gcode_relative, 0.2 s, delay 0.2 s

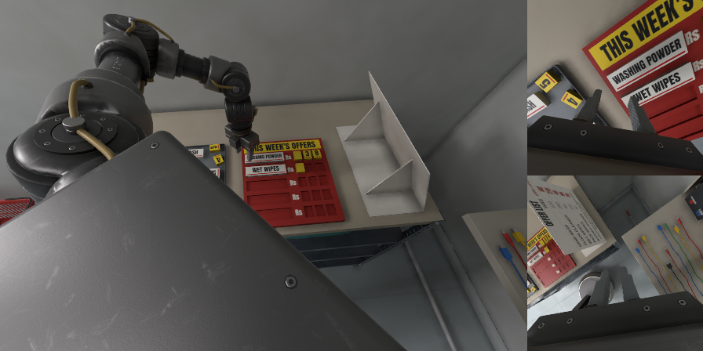R 624 -274 470, 23 19 -96, 47 -88 -6, 20. L 411 448 75, 0 0 -100, 8 -100 0, 48. Base. Head 44 58. Camera 100 48 721, 38 37 -85, 70 -72 0

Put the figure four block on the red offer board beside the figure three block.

T2 G91 G1 X-20.8 Y26.9 Z-4.4 A0.0 B0.0 C-7.2 S47.8
